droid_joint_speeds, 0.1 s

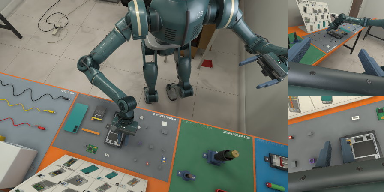R joints 52 59 -54 103 -143 78 65, 560 -378 49, 57 -27 -78, -43 -90 0, 23. L joints 26 47 1 108 -55 76 -49, 424 201 260, 13 -98 -12, -99 -13 -3, 110. Torso joints 293. Base. Camera 701 -282 797, -44 5 -90, 17 98 -2

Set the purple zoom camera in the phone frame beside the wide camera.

[0.07, -0.36, -0.08, 0.04, -0.26, 0.24, 0.19, 0.79, 0.00, 0.00, 0.00, 0.01, 0.00, 0.00, 0.00, 0.00, 0.000, 0.000, 0.000, 0.00]
